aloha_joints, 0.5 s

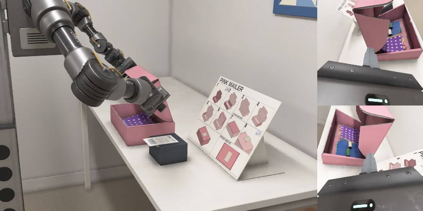R joints 20 58 -50 107 -20 11 -6, 475 -217 967, 42 83 -37, 71 -5 71, 0. L joints 71 55 -120 101 10 16 -165, 508 198 970, 31 -85 -42, -76 4 -65, 0. Torso joints 869. Base. Camera -32 -1623 1412, 33 90 -29, 94 -34 1
[1.239, 0.957, -2.096, 1.755, 0.176, 0.281, -2.882, 0.00, 0.346, 1.015, -0.869, 1.862, -0.357, 0.193, -0.098, 0.00, 0.869, 0.000, 0.000, 0.000]

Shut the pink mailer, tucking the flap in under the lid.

[1.344, 0.988, -2.094, 1.824, 0.031, 0.203, -2.750, 0.00, 0.182, 1.080, -0.852, 1.947, -0.172, 0.218, -0.276, 0.00, 0.869, 0.000, 0.000, 0.000]
